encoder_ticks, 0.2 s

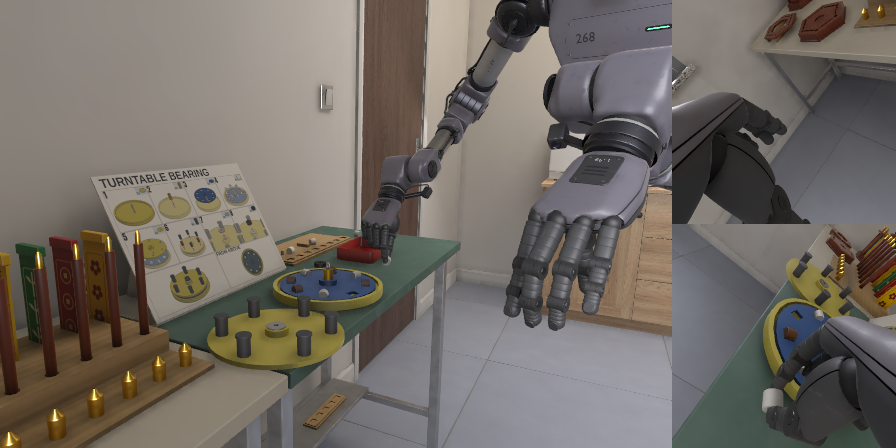R joints -45 46 112 42 -25 -10, 250 -414 57, 0 0 -100, 92 39 0, 4, tips 14 33 124, 22 61 125, 5 43 65, -12 41 57, -27 39 53. L joints 23 -12 88 -12 -74 0, 602 194 204, 0 0 -100, -100 0 0, 96, tips 15 12 123, 26 -105 124, 5 -106 125, -16 -106 122, -40 -102 103. Torso joints 573. Base. Camera 1047 419 360, -60 -78 -19, -79 61 1
1532,2573,3325,2522,1765,1935,4,14,33,124,22,61,125,5,43,65,-12,41,57,-27,39,53,2308,1917,3049,1915,1207,2053,96,15,12,123,26,-105,124,5,-106,125,-16,-106,122,-40,-102,103,573,0,0,2048

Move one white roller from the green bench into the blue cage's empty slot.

1705,2539,3297,2726,1552,1625,0,17,43,121,21,51,121,5,43,64,-11,41,57,-27,39,52,2309,1918,3049,1916,1207,2053,96,15,12,123,26,-105,124,5,-106,125,-16,-106,122,-40,-102,103,573,0,0,2048
